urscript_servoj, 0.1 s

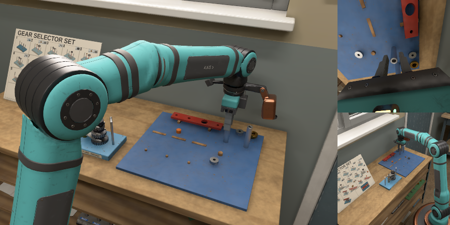R joints 40 14 89 0 77 67, 623 -470 84, 0 0 -100, 96 -29 0, 29. Base. Camera -205 -327 619, 85 6 -52, 9 -100 3
servoj([0.6961, 0.2367, 1.5554, 0.0002, 1.3428, 1.1660])
rq_move(187)
set_base([0.000, 0.000, 0.0000])

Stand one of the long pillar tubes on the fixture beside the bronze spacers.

servoj([0.6969, 0.2393, 1.5687, 0.0000, 1.3265, 1.1654])
set_base([0.000, 0.000, 0.0001])
